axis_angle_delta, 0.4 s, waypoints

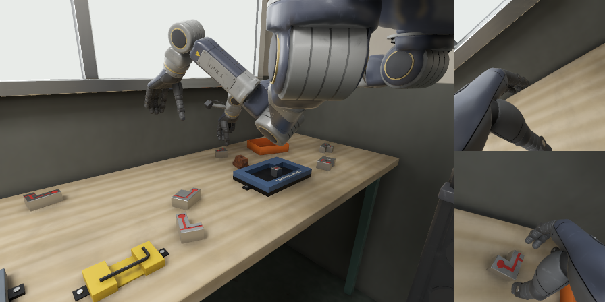R 697 -159 73, 0 -1 -100, 91 -42 1, 67, tips 15 6 125, 24 88 125, 6 88 126, -10 40 66, -21 39 60. L 572 158 241, 4 -4 -100, -100 -9 -4, 96, tips 15 12 123, 21 -106 124, 4 -106 125, -13 -107 122, -28 -104 102. Base. Camera -105 518 377, 72 -62 -32, -65 -76 2

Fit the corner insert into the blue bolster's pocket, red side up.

right position: 0.2 0.0 -1.5; gripper: 6.7; thumb: 0.0 0.0 0.0; index: 0.0 0.0 0.0; middle: 0.0 0.0 0.0; ring: 0.0 0.0 -0.1; little: 0.0 0.0 0.1
left position: 0.0 0.0 0.0
base: 0.0 0.0 0.0
